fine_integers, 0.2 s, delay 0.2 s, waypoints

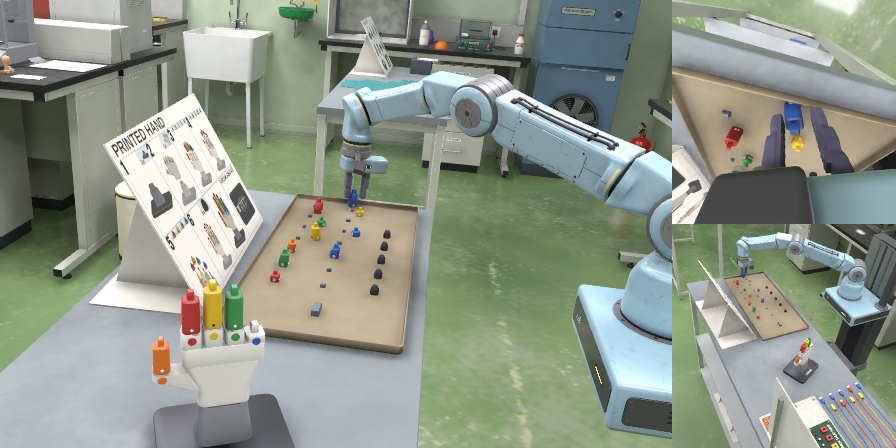R 650 -406 938, 7 4 -100, -89 -45 -8, 27. Base. Camera 467 1037 1430, 13 -92 -37, -98 -17 7
64992,-40619,93765,-26193,16019,-509,2708,0,0,0

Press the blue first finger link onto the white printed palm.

64851,-40679,93728,-26184,16026,-514,8,4,50,1
